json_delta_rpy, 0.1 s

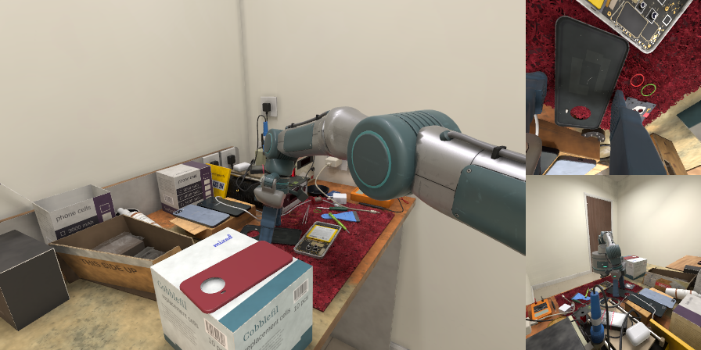R 765 237 25, -10 22 -97, -92 36 17, 90. Camera 78 315 442, 94 -11 -33, -13 -99 -5

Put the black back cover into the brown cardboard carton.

{"arm": {"position": {"x": -0.2, "y": -0.1, "z": -0.8}, "grip": 0.84}}
